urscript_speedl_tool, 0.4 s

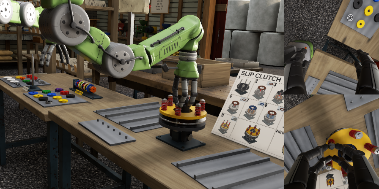R 159 262 1064, 0 100 0, -27 0 96, 16, tips 17 -15 146, 18 16 146, -18 8 146, -18 -6 146. L -427 215 1585, 0 100 0, 46 -1 89, 126, tips 19 74 147, 18 -74 147, -18 -74 146, -18 74 147. Base. Camera 1250, 1 22 98, 100 -6 0

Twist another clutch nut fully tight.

speedl(in_tool([-0.001, 0.006, -0.024, 0.00, 0.00, -0.10]), a=5) # right
rq_move(198) # right
set_thumb([0.002, -0.018, 0.001]) # right
set_index([0.000, 0.016, 0.001]) # right
set_middle([0.000, 0.029, 0.002]) # right
set_ring([0.000, -0.032, 0.002]) # right
speedl(in_tool([-0.001, 0.000, 0.000, 0.00, 0.00, 0.00]), a=5) # left
rq_move(0) # left
set_thumb([0.000, 0.000, 0.000]) # left
set_index([0.000, 0.000, 0.000]) # left
set_middle([0.000, 0.000, 0.000]) # left
set_ring([0.000, 0.000, 0.000]) # left
set_base([0.000, 0.000, 0.000])
